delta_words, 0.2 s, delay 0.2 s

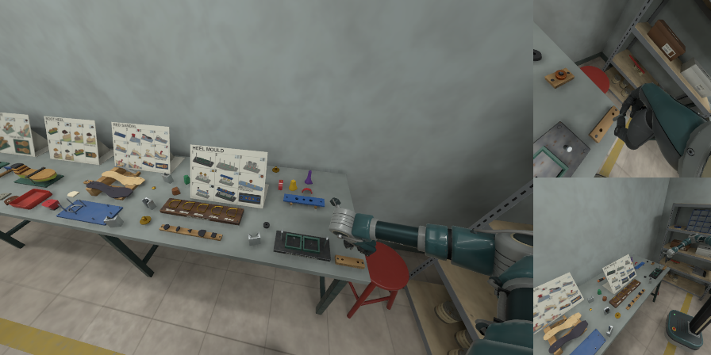R 326 640 332, 0 100 2, 100 0 7, 0, tips 18 35 106, 19 54 108, 6 44 67, -10 41 59, -22 41 54. Base. Camera 755, 0 66 75, 100 0 0

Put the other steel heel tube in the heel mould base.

R left 90 up 37 away 38 tipnear 1 open 1t501503499i500497498m500500500r500500500l500500500 B500500500
